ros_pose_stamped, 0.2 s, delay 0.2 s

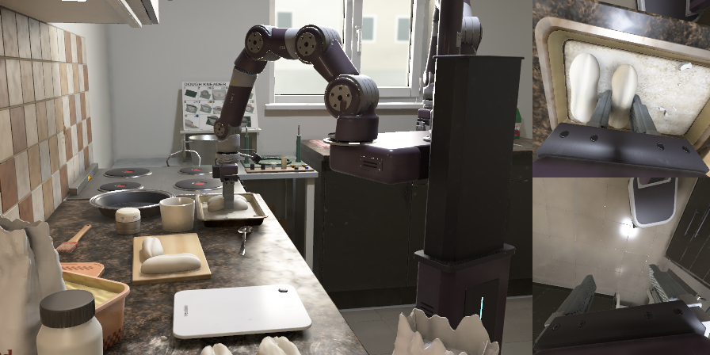R 253 -329 172, 1 -1 -100, -1 100 -1, 94. L 439 328 27, 0 0 -100, -92 38 0, 34. Base. Camera -895 1025 407, 83 -52 -20, -53 -85 0
right_pose: {position: {x: 0.2534, y: -0.3289, z: 0.1719}, orientation: {x: -0.004, y: 1.000, z: -0.007, w: 0.004}}
right_gripper: {position: 0.0938}
left_pose: {position: {x: 0.4385, y: 0.3283, z: 0.0266}, orientation: {x: -0.555, y: 0.832, z: 0.000, w: 0.000}}
left_gripper: {position: 0.0338}
base: {forward: 0.0000, left: 0.0000, turn_left: 0.000}

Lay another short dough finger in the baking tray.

right_pose: {position: {x: 0.2534, y: -0.3291, z: 0.1719}, orientation: {x: -0.004, y: 1.000, z: -0.007, w: 0.005}}
left_pose: {position: {x: 0.4384, y: 0.3278, z: 0.0182}, orientation: {x: -0.555, y: 0.832, z: 0.000, w: 0.000}}
left_gripper: {position: 0.0468}
